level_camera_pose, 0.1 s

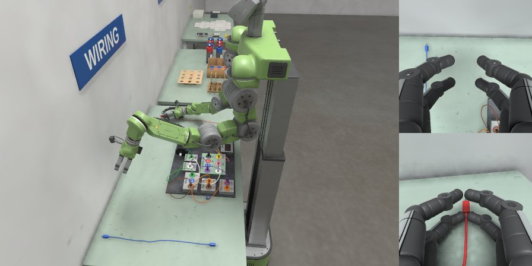R -254 1098 1732, -93 30 20, 20 0 98, 1, tips 18 -11 144, 18 7 143, -18 9 144, -18 -8 144. L -333 838 905, -40 91 3, 9 0 100, 30, tips 18 23 147, 18 -23 147, -18 -23 147, -18 23 146. Base. Camera 1925, 0 59 81, 100 0 0
R436775683407530520520500598001t500500500i500500500m500500500r500500500 L417710476460591503509500600030t500500500i500500500m500500500r500500500 B500500500

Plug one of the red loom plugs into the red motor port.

R437775683407531520521500598016t500496501i500510504m500508503r500491503
